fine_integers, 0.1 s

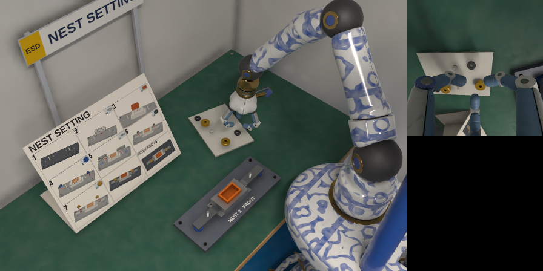R 524 -62 75, 10 4 -99, -63 78 -4, 35, tips 0 -26 133, 22 13 133, -22 13 133. Base. Camera -119 784 1214, 45 -48 -75, -73 -68 0
52427,-6170,7482,-10182,28585,10,3490,0,-2575,13322,2182,1253,13296,-2211,1258,13281,0,0,0

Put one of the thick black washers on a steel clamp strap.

53383,-7306,6249,-9279,29673,-116,3491,0,-2570,13330,2209,1258,13309,-2207,1246,13288,9,-9,-1
